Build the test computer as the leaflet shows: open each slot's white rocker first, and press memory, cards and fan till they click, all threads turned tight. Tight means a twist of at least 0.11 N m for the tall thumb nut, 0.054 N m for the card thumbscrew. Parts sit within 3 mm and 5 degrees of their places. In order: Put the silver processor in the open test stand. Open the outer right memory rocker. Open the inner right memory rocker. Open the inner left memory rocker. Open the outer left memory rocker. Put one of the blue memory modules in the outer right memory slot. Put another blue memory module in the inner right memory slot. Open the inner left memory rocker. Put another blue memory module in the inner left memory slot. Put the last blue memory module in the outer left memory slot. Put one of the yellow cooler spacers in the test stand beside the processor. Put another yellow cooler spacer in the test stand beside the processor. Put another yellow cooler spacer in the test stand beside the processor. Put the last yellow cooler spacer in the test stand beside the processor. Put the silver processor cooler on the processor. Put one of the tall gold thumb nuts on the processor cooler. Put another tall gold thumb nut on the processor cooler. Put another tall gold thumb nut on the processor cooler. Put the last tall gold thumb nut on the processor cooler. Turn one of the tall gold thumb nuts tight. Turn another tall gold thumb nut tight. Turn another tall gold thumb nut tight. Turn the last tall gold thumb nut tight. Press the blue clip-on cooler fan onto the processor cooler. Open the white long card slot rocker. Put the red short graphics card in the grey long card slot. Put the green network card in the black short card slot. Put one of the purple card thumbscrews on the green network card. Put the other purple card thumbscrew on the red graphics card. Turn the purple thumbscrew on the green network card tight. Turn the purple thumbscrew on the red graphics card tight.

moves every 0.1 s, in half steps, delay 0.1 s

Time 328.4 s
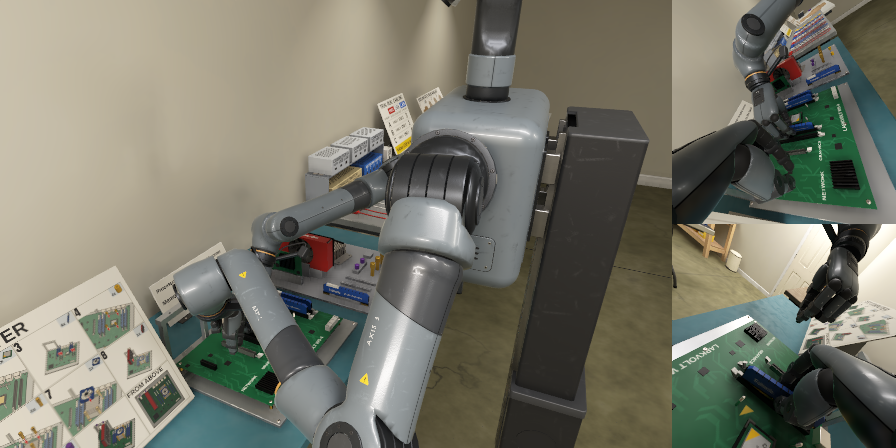C525 R454660462499600495461495408000t517539622i524556625m506556624r486543556e539596528 L450645427501600499505499400000t516464624i524443625m506456575r487460567e506606337

hold
R500500500
hold
hold
hold
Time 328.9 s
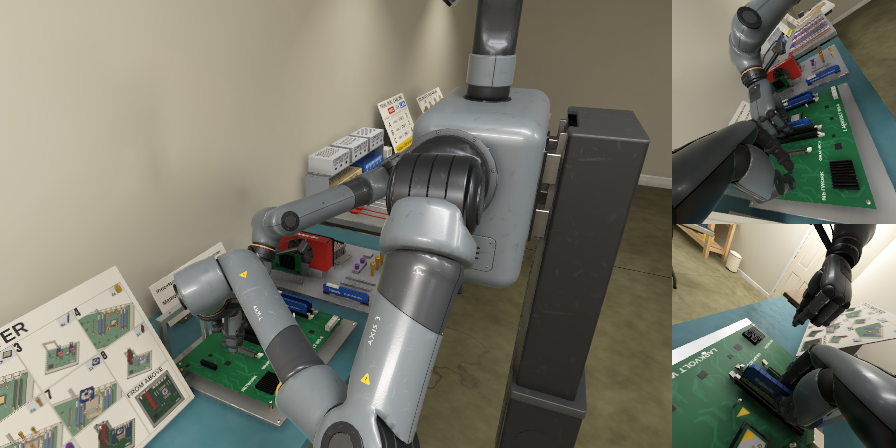C525 R454658462499600495461495408000t517539622i524557625m506556624r486543556e539595529 L450645427501600499505499400000t516464624i524443625m506456575r487460567e506606337

hold
R501480502
R503464505
R506464517497500499500
R514474529496500500500
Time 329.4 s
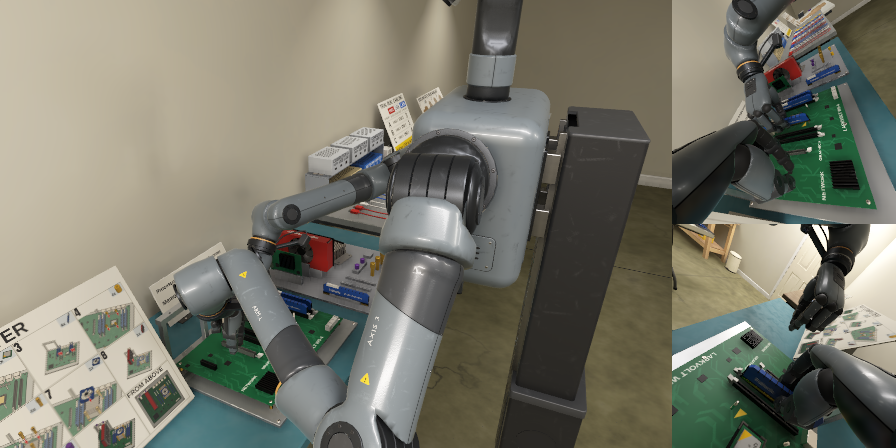C525 R454653463499600495461495408000t517539622i524557625m506556624r486543556e539594530 L450645427501600499505499400000t516464624i524443625m506456575r487460567e506606337

R524480544491500500500
R531482558489502501500i499486494 L504498505
R533484568488502499500 L517494521500504500500
R532484567490500498500 L534486541500506500500
R528486558491500500500 L544482554500506500500
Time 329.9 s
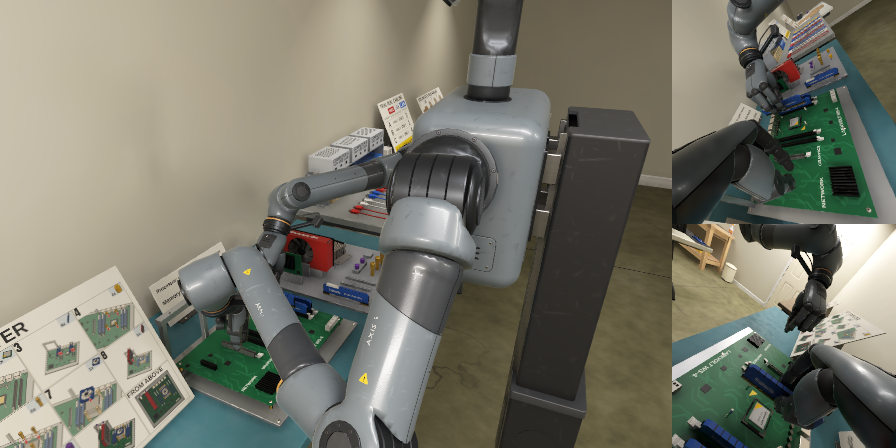C525 R462648477499599486460487409000t517539622i524557625m506556624r486543556e550590538 L453644430501600499503499400000t516464624i524443625m506456575r487460567e506606338

R524490544493500499500 L550482558500508500500
R514494524 L545486551500508500500
L535492541500506500500
L527502533502504499500
L524510531502504499500
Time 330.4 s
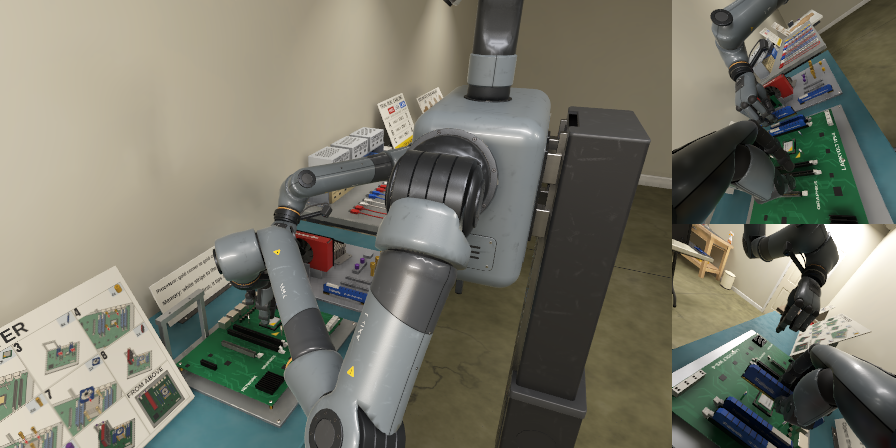C525 R466646485499598482460483410000t517539622i524557625m506556624r486543556e557587542 L464641444500600498497498400000t516464624i524443625m506456575r487460567e503609344

L522518527500504500500
L520524523500504500500
L518530518500504500500
L513538514500506500500e514508511
L508546507500506500500e515508508
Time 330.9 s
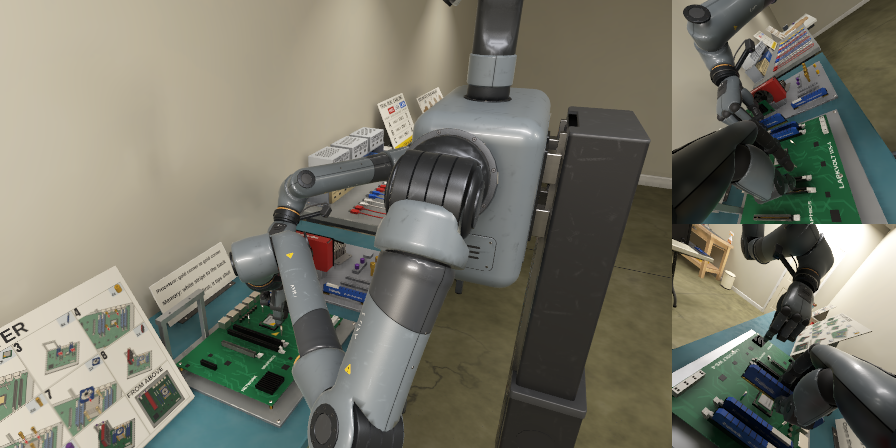C525 R466646485500598482460483410000t517539622i524557625m506556624r486543556e557587542 L470647450501600499493499400000t516464624i524443625m506456575r487460567e504611348

L507552505502506499500
L504554503
L501548502501504502500
L500528500
L500508500500502500500
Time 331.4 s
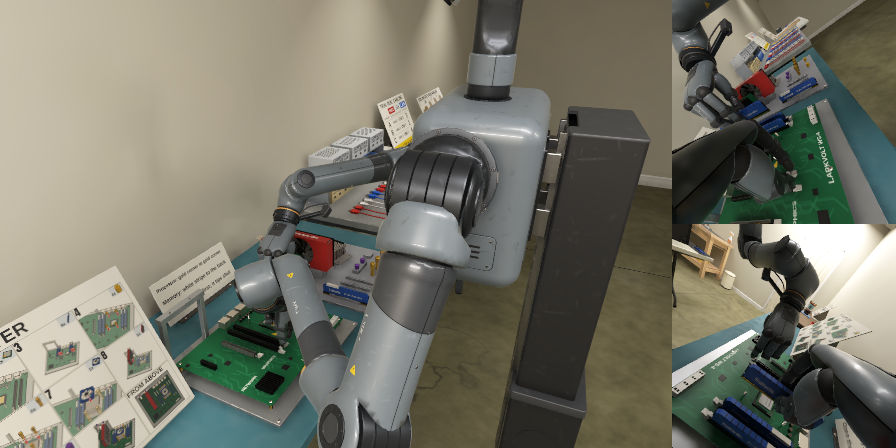C525 R466646485500598482460483410000t517539622i524557625m506556624r486543556e557587542 L471660451500600499488499401000t516464624i524443625m506456575r487460567e506613350

hold
L500500500
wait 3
L500502500
L500512500
L500522500
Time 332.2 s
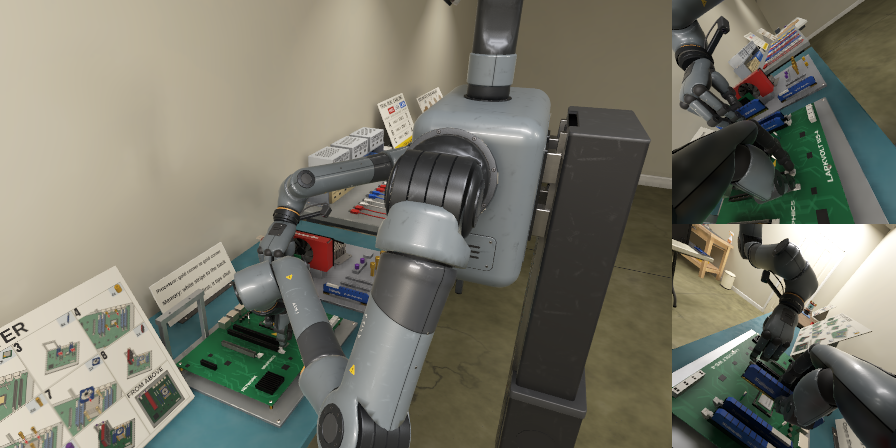C525 R466646485500598482460483410000t517539622i524557625m506556624r486543556e557587542 L471661451501600499488499401000t516464624i524443625m506456575r487460567e506613350

L502528499
L502526499
L499520498
L495512498
L495498498t500498499i500497501
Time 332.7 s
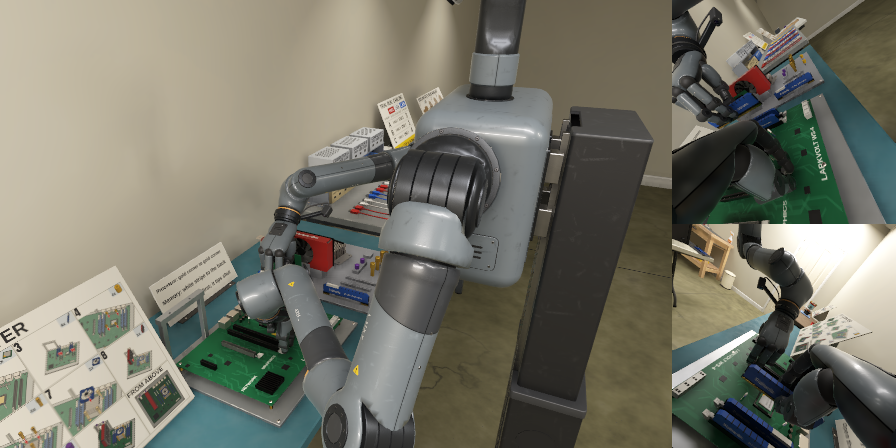C525 R466645485499598482460483410000t517539622i524557625m506556624r486543556e557587542 L472665452501600500488500401000t517465624i524446624m506456575r487460567e507613350

L495480498i500496501
L496464500i500497501
L498454501
L499448498500502500500i500501500
L496444497500504500500
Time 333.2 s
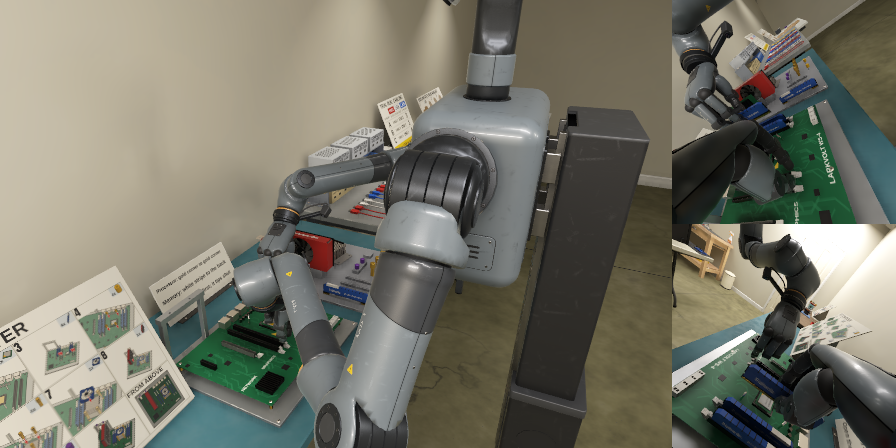C525 R466646485500598482460483410000t517539622i524557625m506556624r486543556e557587542 L471657451501600499487499401000t517463623i524442625m506456575r487460567e506613349

L491448495
L488456495500502500500t500501501
L482464491500502500500e487496500
L477470489
L472478485500502500500
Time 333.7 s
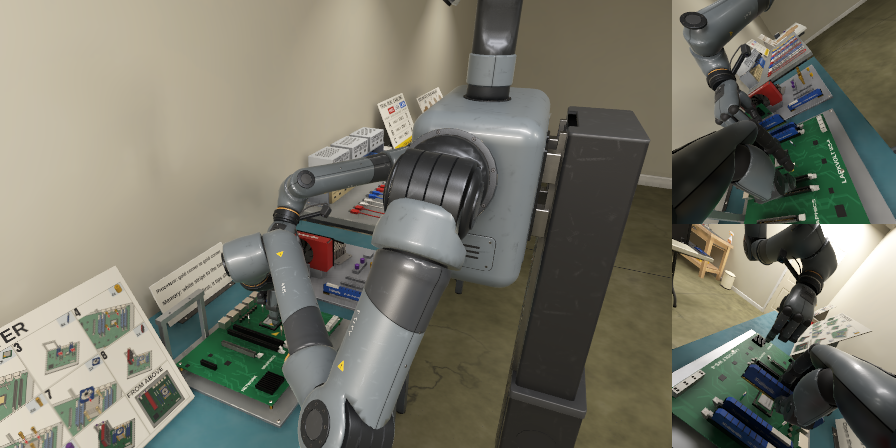C525 R466646485500598482460483410000t517539622i524557625m506556624r486543556e557587542 L467645450500600499485500401000t517464624i524444625m506456575r487460567e501610348

L467486483
Rt504522490 L464494482499502498500
L461502479499502498500
L455510475500502500500
L447516473501504502500
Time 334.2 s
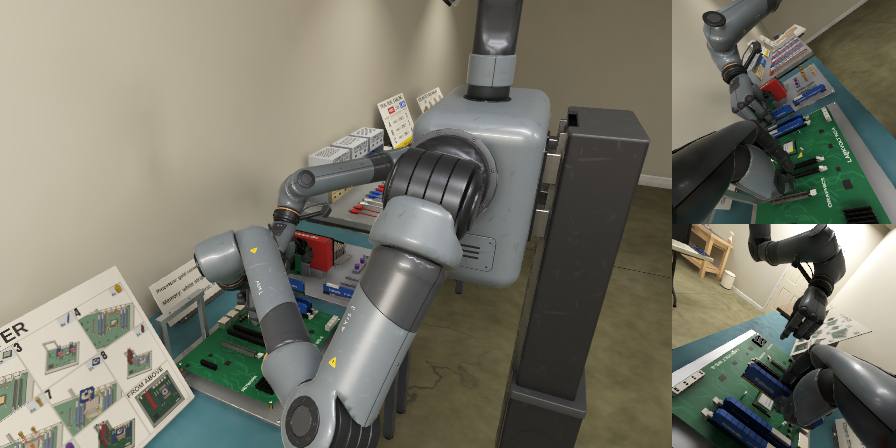C525 R466646485500598482460483410000t517540622i524557625m506556624r486543556e557587542 L458643445501600499483499401000t517464624i524444625m506456575r487460567e497608347

L438526468500504500500
L433532464500504500500
L440530469
L453528476500502500500
L464528482500502500500
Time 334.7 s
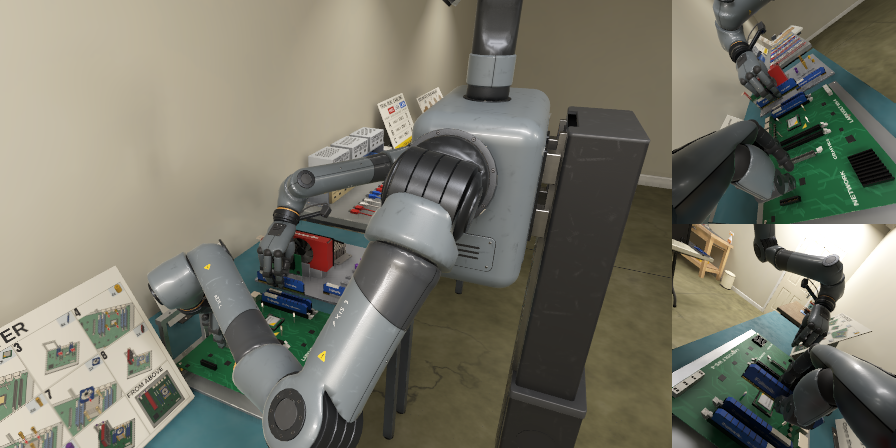C525 R466646485500598482460484410000t517540622i524557625m506556624r486543556e557587542 L442651436501600499480500402000t517464624i524444625m506456575r487460567e492605347

L476526487
L490516494
L497506499
L500502500498502501500
hold
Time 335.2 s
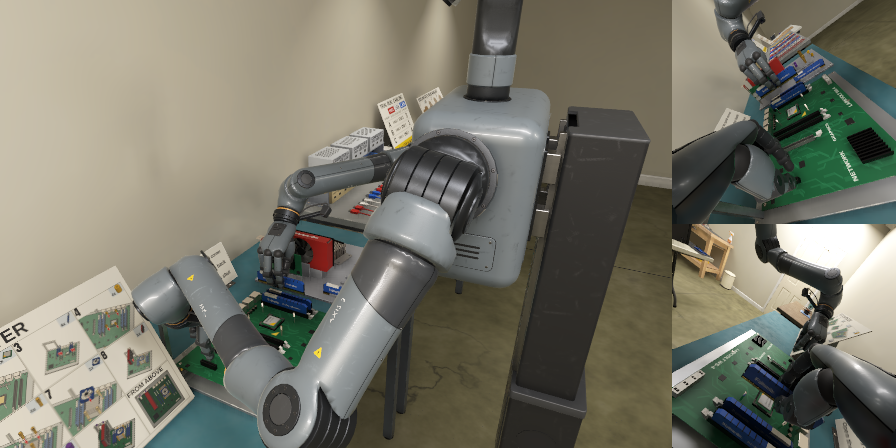C525 R466646485500598482460484410000t517540622i524557625m506556624r486543556e557587542 L437655434501600499479500402000t517464624i524444625m506456575r487460567e490604348

hold
hold
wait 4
R489506478498500501500
R476510456
R468514440
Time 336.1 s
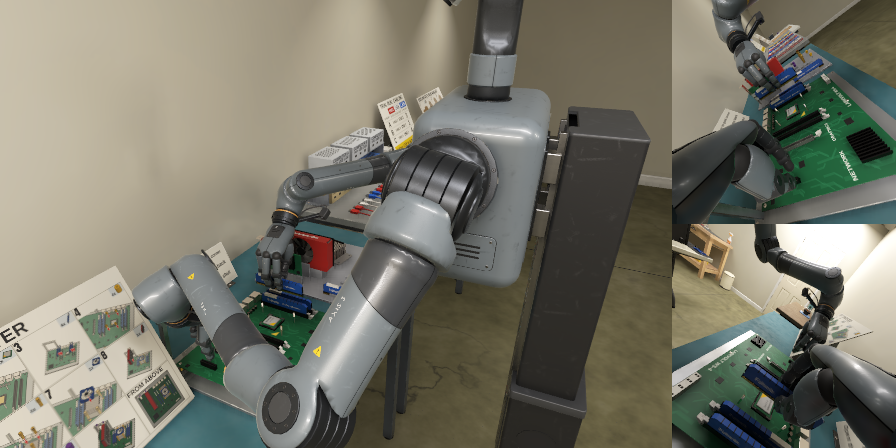C525 R464647482499598481460483410000t517540622i524557625m506556624r486543556e556588541 L437655434501600499478499402000t517464624i524444625m506456575r487460567e490604348

R467516432 L499500498
R470516439e458512474
R475516452
R482518464501500502500
R488520470
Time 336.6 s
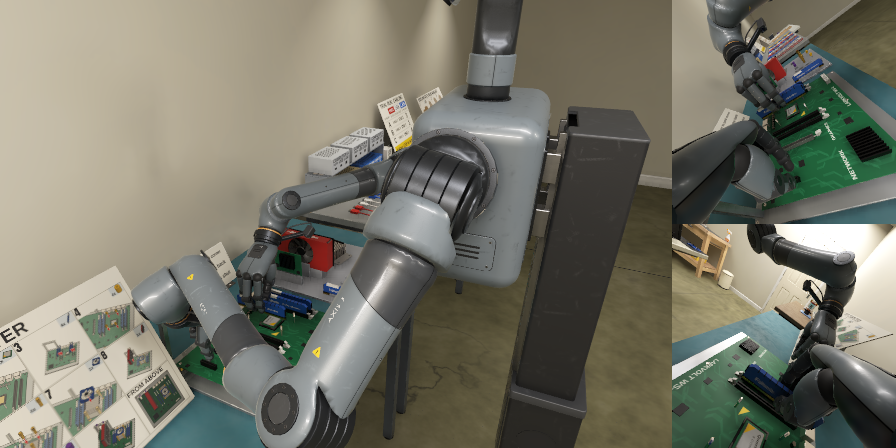C525 R456651466500598482460483410000t517540622i524557625m506556624r486543556e545593534 L437655434501600499478499402000t517464624i524444625m506456575r487460567e490604348

R491522482
R495526489
R497528495
R499524498
R500514500
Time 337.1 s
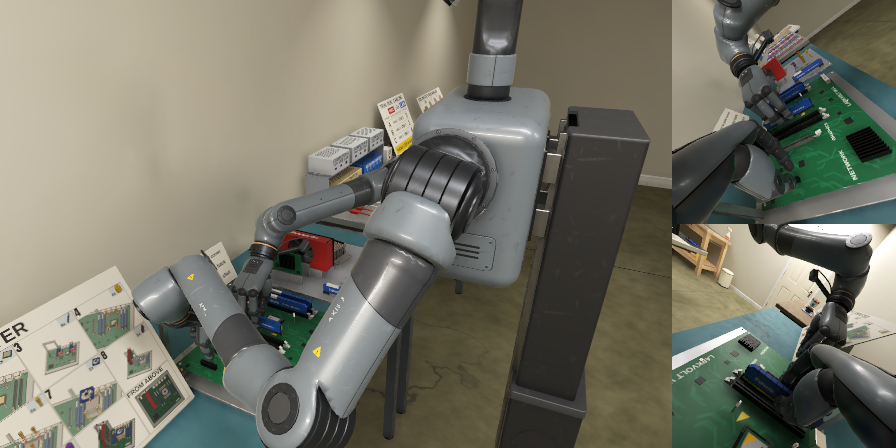C525 R454658462499598482460483410000t517540622i524557625m506556624r486543556e541596529 L437655434501600499478499402000t517464624i524444625m506456575r487460567e490604348

hold
hold
R503500501
hold
hold
hold
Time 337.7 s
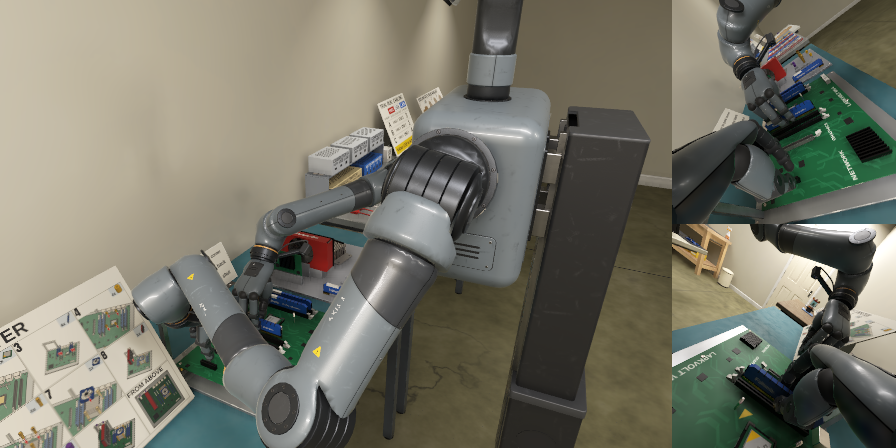C525 R454659462499598482460483410000t517540622i524557625m506556624r486543556e542596528 L437655434501600499478499402000t517464624i524444625m506456575r487460567e490604348

R500506500
R500514500
R502516499
R502512499500498500500
R500508500
hold
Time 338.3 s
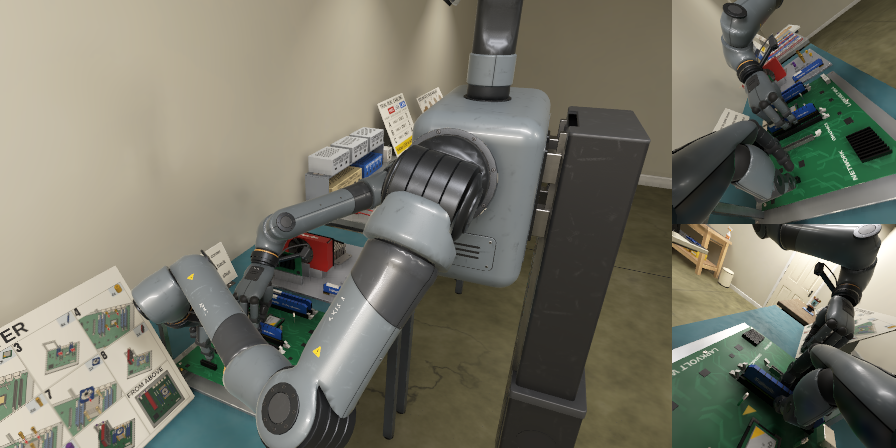C525 R454662462499598482461483410000t517540622i524557625m506556624r486543556e541597527 L437655434501600499478499402000t517464624i524444625m506456575r487460567e490604348

hold
hold
Rt502511496i499493498m500494497
Rt500499500i500499500m500499500
Ri500501500m500501500
Rt500499500i500501500m500501500
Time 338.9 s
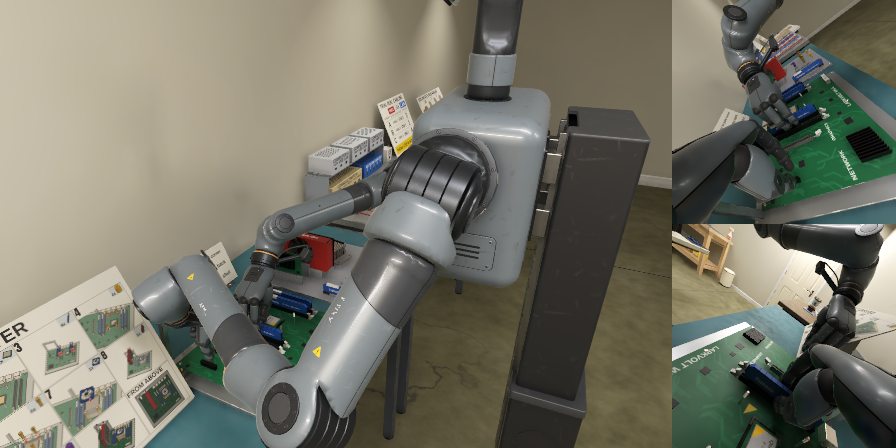C525 R454663463499598482461483409002t517539622i524558626m506557625r486543556e541597527 L437655434501600499478499402000t517464624i524444625m506456575r487460567e490604348

hold
hold
R501496497506502499500i500500499m500500499
R500488496517506498500
R500482496521508498500
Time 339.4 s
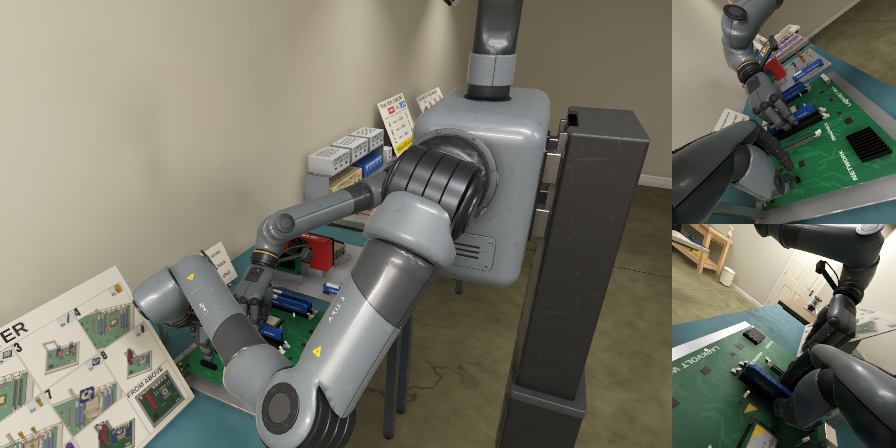C525 R454663462499599484460485409005t517537622i525559625m506558625r486543556e541597527 L437655434501600499478499402000t517464624i524444625m506456575r487460567e490604348

R499480494523508498500
R500486496520506499500t500500499
R499494498
R500498500
Rt500497502m500501501r500497510
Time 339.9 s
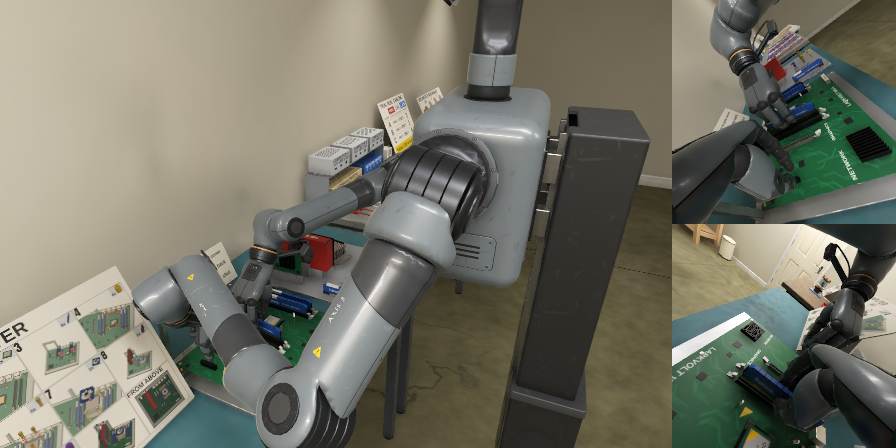C525 R454659462500600501455501411005t517537622i525559625m506558624r486543556e539595528 L437655434501600499478499402000t517464624i524444625m506456575r487460567e490604348

Rt500498501i500498499m500499500
Rt501505499i500496498m500497498r500498506
Rt500499501i500501500m500501500r500500503
hold
Ri500503501
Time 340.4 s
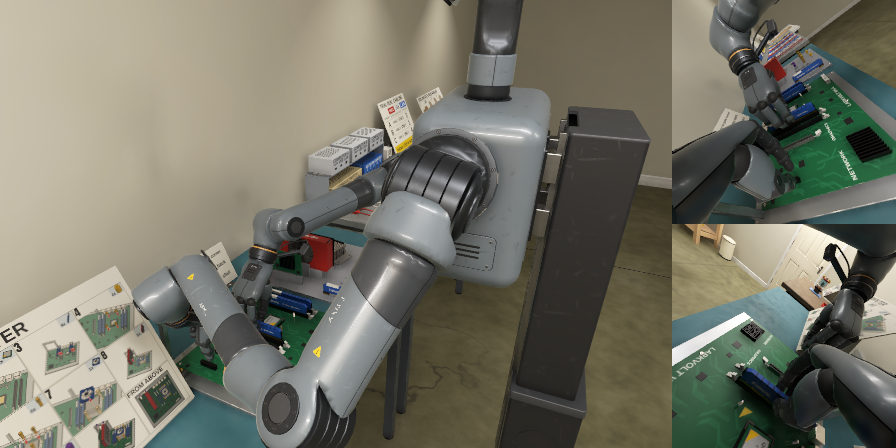C525 R454659462500600501455500411005t517536622i524558624m506557623r487540565e539595528 L437655434501600499478499402000t517464624i524444625m506456575r487460567e490604348

Ri500501501
hold
hold
Rt500506500i499494500m500495500
Ri499493499
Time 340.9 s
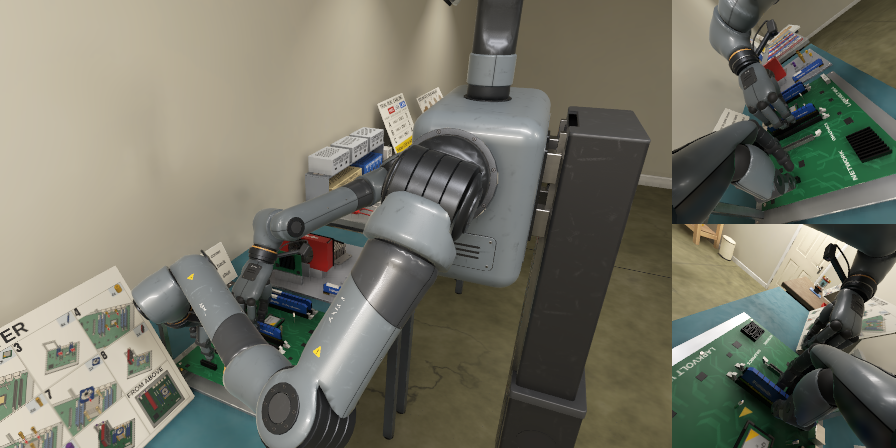C525 R454659462500600501455500411009t517534624i525560625m506559625r487540567e539595528 L437655434501600499478499402000t517464624i524444625m506456575r487460567e490604348

Rt500506500i499493499m500495500
Rt500504499i500496499m500498499
Rt502515494i499492497m500495497r500500498
Rt503524490i499488495m500491495r500500497
Rt504527488i499486494m500488494
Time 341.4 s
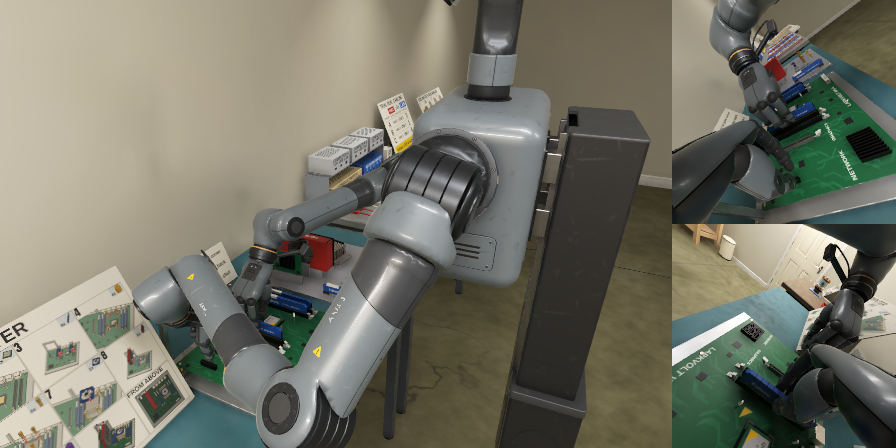C525 R454659462500600501455500411002t516537624i524555625m506556625r487540566e539595528 L437655434501600499478499402000t517464624i524444625m506456575r487460567e490604348

Ri499485494m500488494r500500497
R500496500r500500497
R500488500
R500486500r500500497
hold
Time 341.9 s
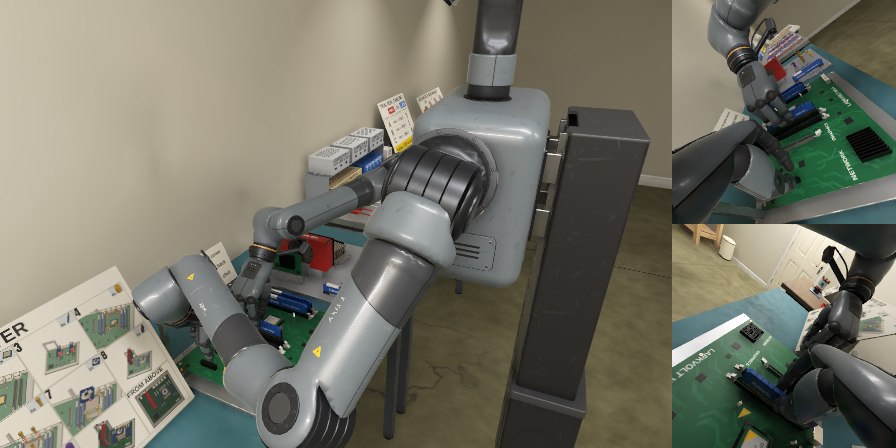C525 R454657462500600500455500411000t516538623i524555625m506555624r487540561e539595529 L437655434501600499478499402000t517464624i524444625m506456575r487460567e490604348

hold
Rr500501498
hold
hold
Rr500501498
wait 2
R500506500494498501500
R501512502488496503500
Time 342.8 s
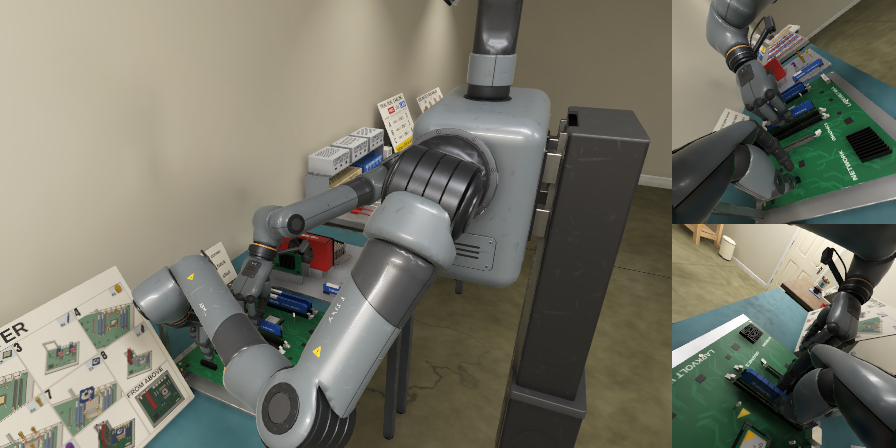C525 R454657462500600501455500411000t516538623i524555625m506555624r487542556e539594529 L437655434501600499478499402000t517464624i524444625m506456575r487460567e490604348

R501514502
R501512502496500502500
R502508499
hold
hold
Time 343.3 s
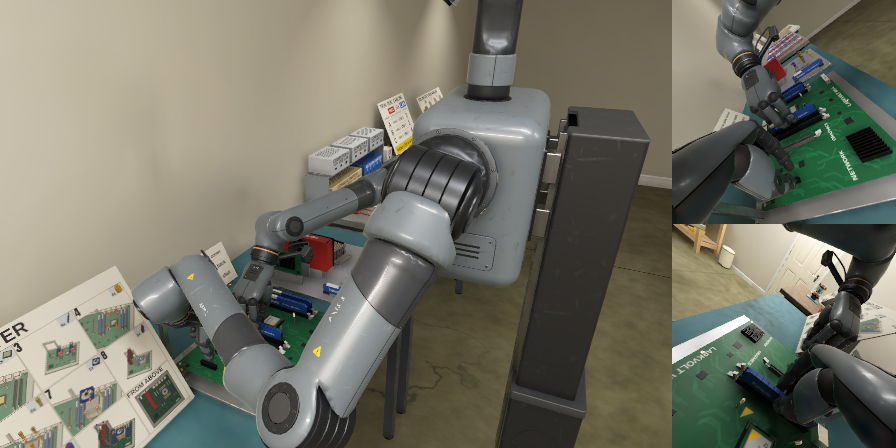C525 R454660462498600494457494410000t516538623i524555625m506555624r487542556e540596529 L437655434501600499478499402000t517464624i524444625m506456575r487460567e490604348

hold
R500508500
R500516500
R502520499
R503526501
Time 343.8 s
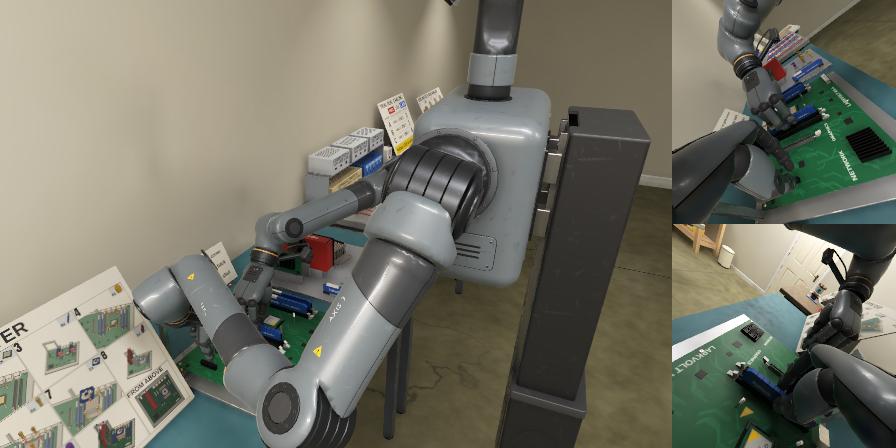C525 R454661462498600494457494410000t516539623i524555625m506555624r487542556e540596528 L437655434501600499478499402000t517464624i524444625m506456575r487460567e490604348

R503526501
R503522501
R503508501
R503492501
R501490502
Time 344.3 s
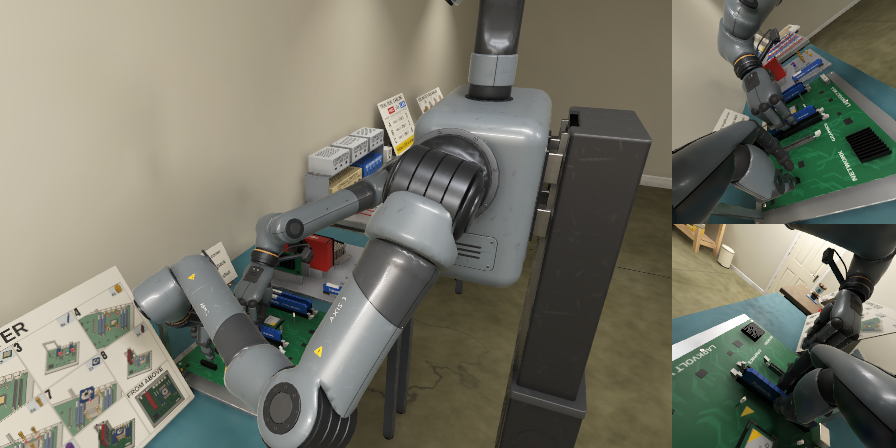C525 R454661462498600495457494410000t516539623i524556625m506555624r487542556e540596528 L437655434501600499478499402000t517464624i524444625m506456575r487460567e490604348

hold
hold
R502492499
hold
hold
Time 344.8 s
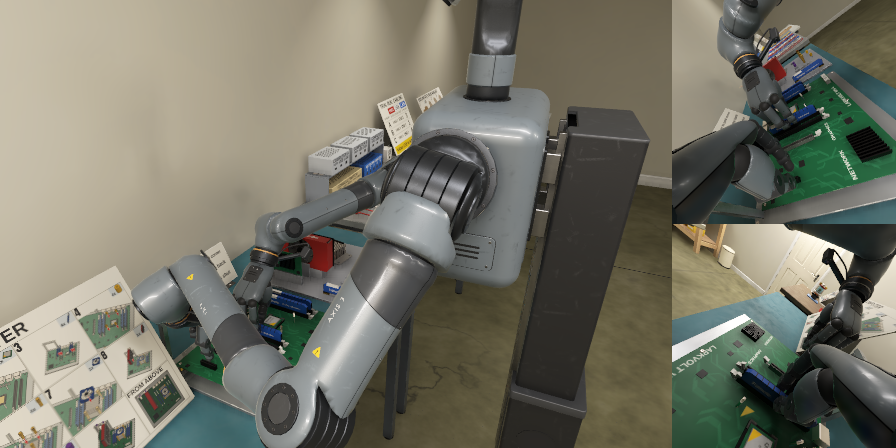C525 R454661462498600495457494410001t516539623i524556625m506556625r487542556e540596528 L437655434501600499478499402000t517464624i524444625m506456575r487460567e490604348

Rt502513495i499492497m500494497
Rt499500500i500499500m500499500
Rt500499500i500501500m500501500
Rt500499500i500502500m500502500
Rt501499500i500502500m500502500
Rt500498500i500503500m500503500
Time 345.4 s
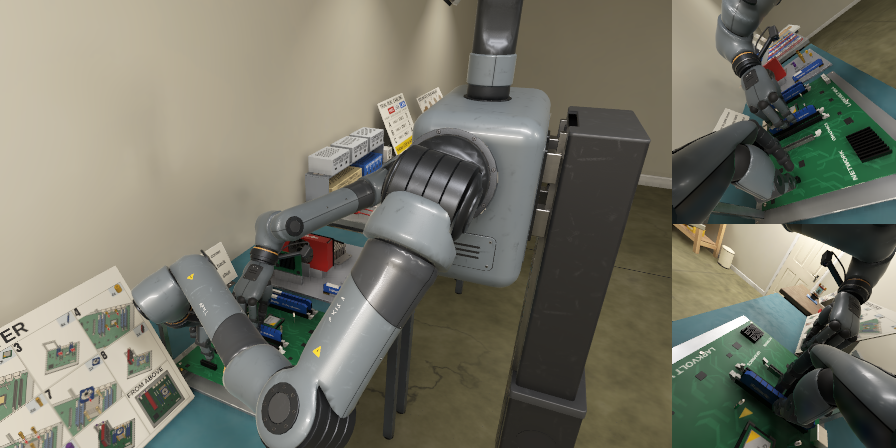C525 R454660462498600494457494410005t516536624i524557626m506557625r487542556e541596529 L437655434501600499478499402000t517464624i524444625m506456575r487460567e490604348

L500500500
Rt500499500i500503500m500501500r500499503
Ri500501500r500499505
Ri500500499r500498506
R500490500r500499506
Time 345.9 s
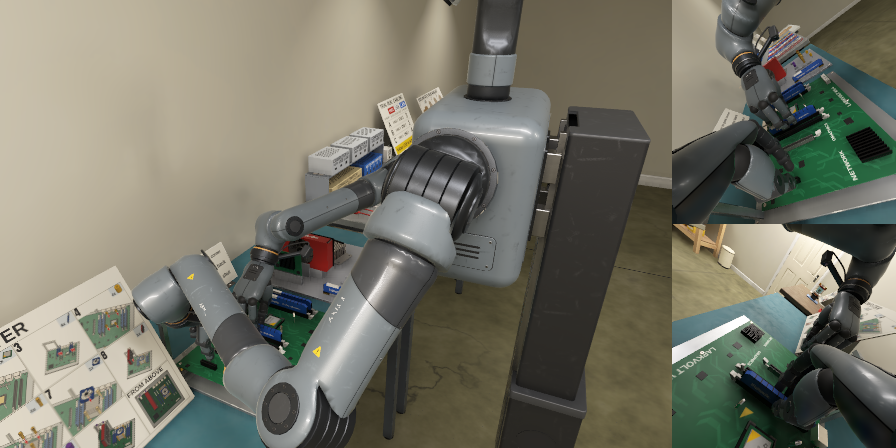C525 R454660462498600495457494410010t516534624i525561626m506560625r487541560e541596529 L437655434501600499478499402000t517464624i524444625m506456575r487460567e490604348

R500470500r500500505
R507462505t501500500
R519472515r500500502
R531482527502500499500
R544488536
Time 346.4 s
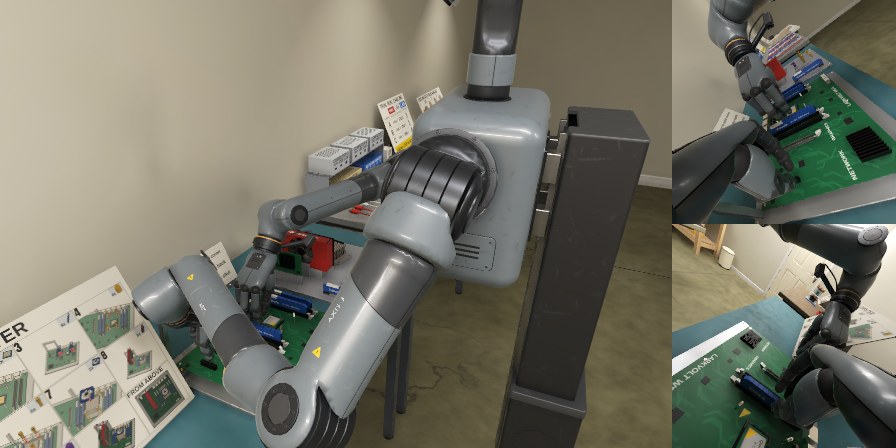C525 R457653464498600495457495410009t517534624i525560625m506560625r487540566e542594532 L437655434501600499478499402000t517464624i524444625m506456575r487460567e490604348

R557492548502500499500
R572496561
R580498568502500499500e578460546
R583500571503500496500
R583502571503500496500
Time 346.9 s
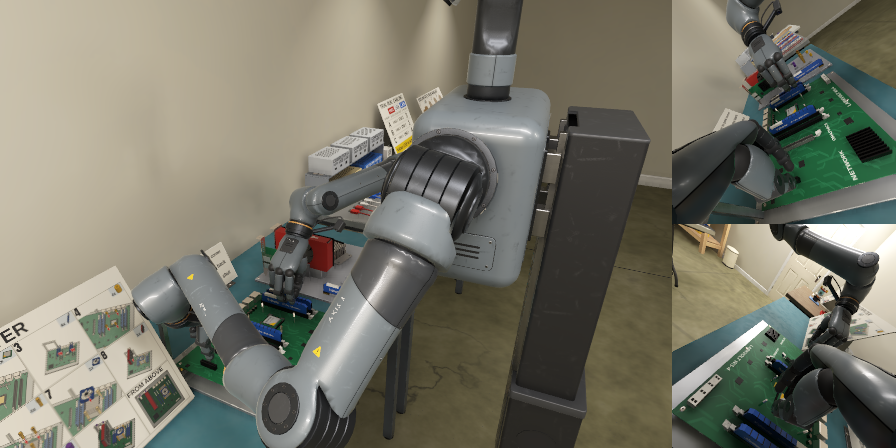C525 R475652480498600497456496410009t517534624i525560625m506560625r487540566e560587542 L437655434501600499478499402000t517464624i524444625m506456575r487460567e490604348

R582502569
R580504568504500498500
R577506567
R566508557
R551510544501502497500
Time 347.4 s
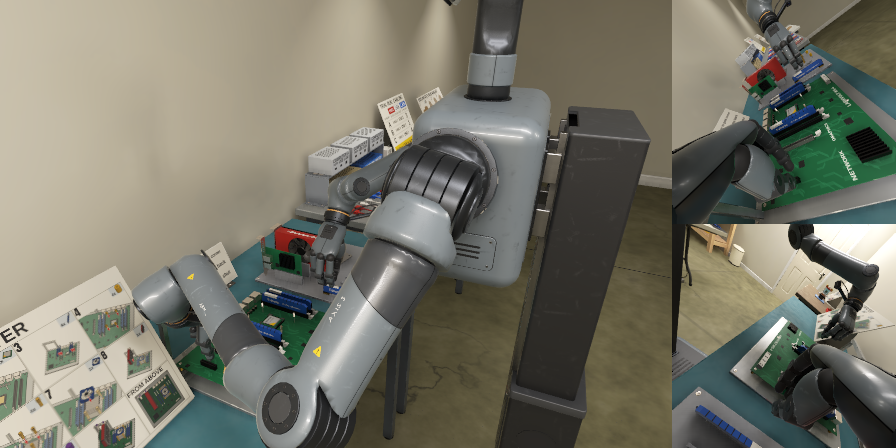C525 R497653499499600499456499410009t517534624i525560625m506560625r487540566e581572550 L437655434501600499478499402000t517464624i524444625m506456575r487460567e490604348

R535516532
R524522522501500497500
R515520513
R507510505502500499500
hold
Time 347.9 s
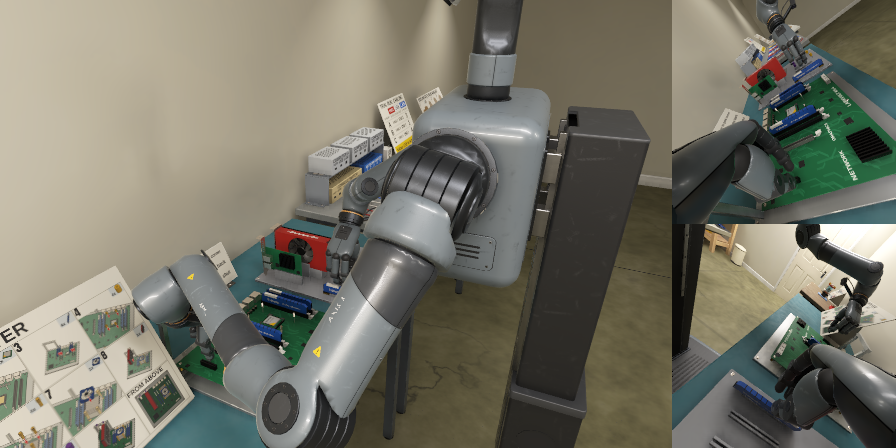C525 R505657505501600499455500411009t517534624i525560625m506560625r487540566e588566550 L437655434501600499478499402000t517464624i524444625m506456575r487460567e490604348

hold
hold
hold
R499518498t500497500i500503500m500503500
R499534498
R500536500i500502500
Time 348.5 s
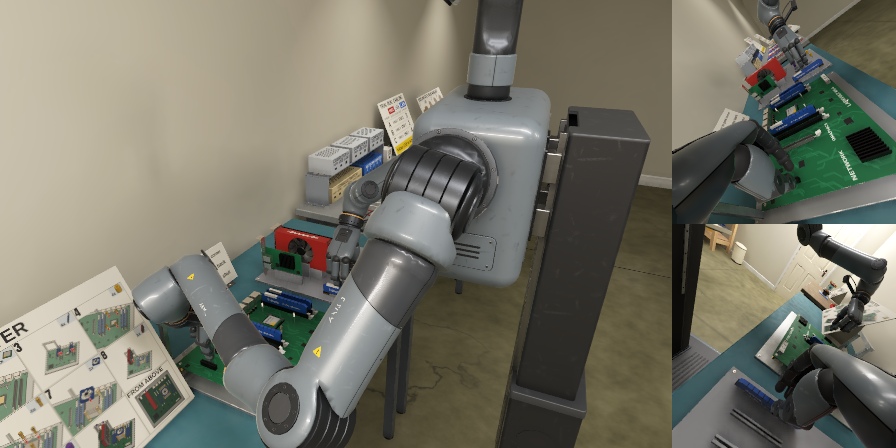C525 R505660505501600500455500411012t517533624i525561625m506561625r487540566e587567550 L437655434501600499478499402000t517464624i524444625m506456575r487460567e490604348

R501528502
R500516500
hold
hold
hold
Rt500506500i500495500m500494500
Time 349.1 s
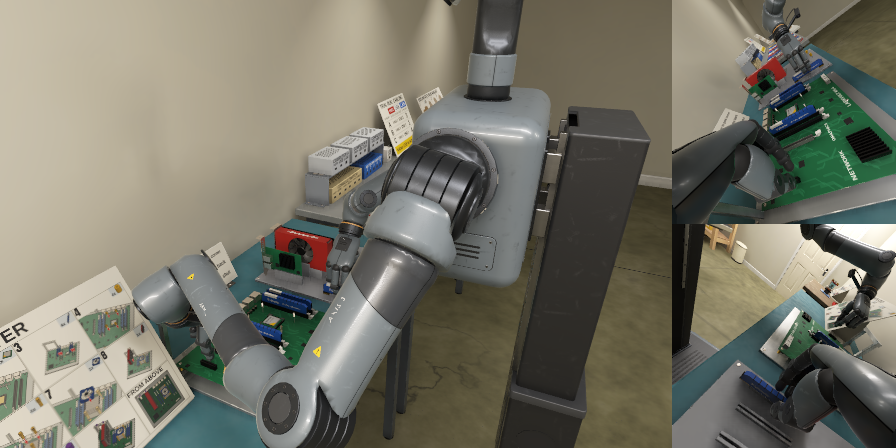C525 R505665505501600500455500411015t517531624i525563625m506563625r487540566e586571549 L437655434501600499478499402000t517464624i524444625m506456575r487460567e490604348

hold
Rt500506500i500495500m500494500
Rt500506500i499495500m500494500
Rt500501500i500495500m500499499
Rt500502499i500497500m500497499
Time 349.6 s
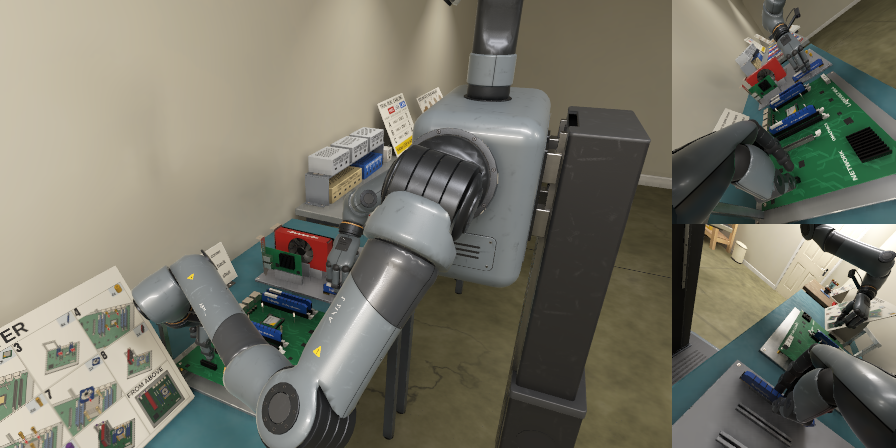C525 R505665505501600500455500411004t517536625i524557625m506556626r487540566e586571549 L437655434501600499478499402000t517464624i524444625m506456575r487460567e490604348

Rt501512496i500496498m500493497r500500499
Rt503522491i499491496m500489495r500500497
Rt504529487i499488494m500486492
Rt504527488r500500497
R500496500i499487495r500500497
